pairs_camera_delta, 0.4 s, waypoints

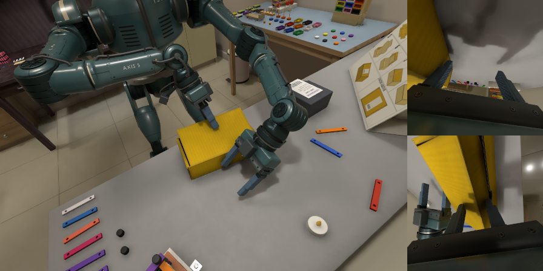R 25 -40 584, 49 78 40, -25 -31 92, 41. L 81 109 519, -53 74 41, 36 64 -68, 89. Base. Camera 1198, -14 -68 -72

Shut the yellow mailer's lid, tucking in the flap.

R: position x=+1 y=+2 z=+0 rotation rx=+3.2 ry=-3.5 rz=+4.9 grip=+4 | L: position x=-1 y=+0 z=+1 rotation rx=+0.1 ry=-0.1 rz=+0.0 grip=+1 | base forward=+0 left=+0 turn_left=+0.0
